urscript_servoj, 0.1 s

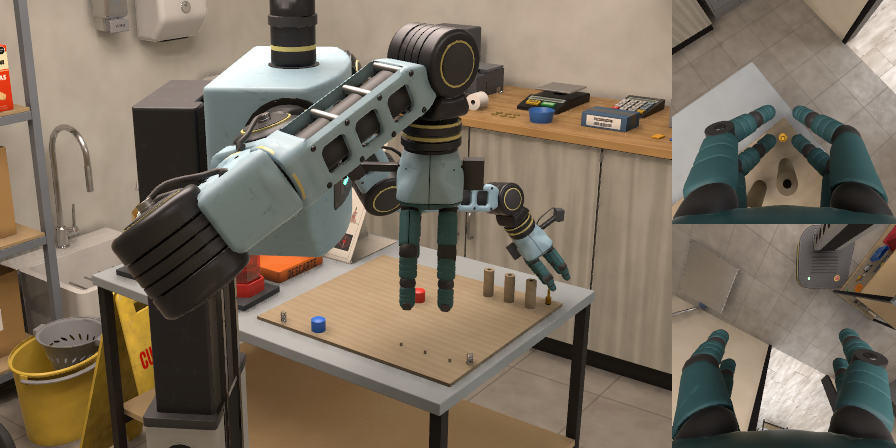R joints 108 104 -70 142 -62 115 134, 242 -339 462, 0 0 -100, 0 100 0, 112, tips 19 -66 131, 19 66 131, -19 66 131, -19 -66 131. L joints 11 34 21 54 40 -47 67, 490 618 70, 54 18 -82, 32 -95 0, 17, tips 18 16 131, 19 -17 131, -19 -17 131, -19 17 131. Torso joints 836. Base. Camera 257 -1265 839, -11 94 -33, 99 11 -1
servoj([1.8798, 1.8149, -1.2296, 2.4820, -1.0798, 2.0085, 2.3362]) # right
rq_move(0) # right
set_thumb([0.019, -0.066, 0.131]) # right
set_index([0.019, 0.066, 0.131]) # right
set_middle([-0.019, 0.066, 0.131]) # right
set_ring([-0.019, -0.066, 0.131]) # right
servoj([0.1882, 0.5900, 0.3679, 0.9389, 0.6966, -0.8129, 1.1726]) # left
rq_move(216) # left
set_thumb([0.018, 0.016, 0.131]) # left
set_index([0.019, -0.017, 0.131]) # left
set_middle([-0.019, -0.017, 0.131]) # left
set_ring([-0.019, 0.017, 0.131]) # left
set_torso([0.836])
set_base([0.000, 0.000, 0.0000])

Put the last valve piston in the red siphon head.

servoj([1.8800, 1.8159, -1.2294, 2.4825, -1.0794, 2.0089, 2.3359]) # right
servoj([0.2254, 0.5869, 0.3574, 0.8552, 0.7125, -0.7678, 1.1237]) # left
set_thumb([0.018, 0.017, 0.131]) # left
set_middle([-0.019, -0.016, 0.131]) # left
set_base([0.000, 0.000, 0.0001])
